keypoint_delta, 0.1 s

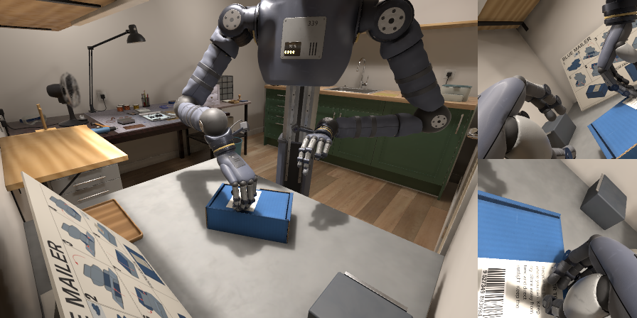R 8 351 548, -6 100 5, 70 8 -71, 14, tips 15 32 124, 21 60 125, 4 61 125, -12 63 122, -27 65 110. L 190 285 619, -34 72 -61, 34 70 63, 40, tips 15 -20 125, 24 -74 126, 6 -74 125, -10 -40 66, -22 -39 59. Base. Camera 440, 0 39 92, 100 0 0

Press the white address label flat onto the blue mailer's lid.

R503497512495499506502501500t500500500i501503501m500501501r500500500l500500500 L537489479499506509491501504t500500500i500500500m500500500r500500500l501500499 B500500500
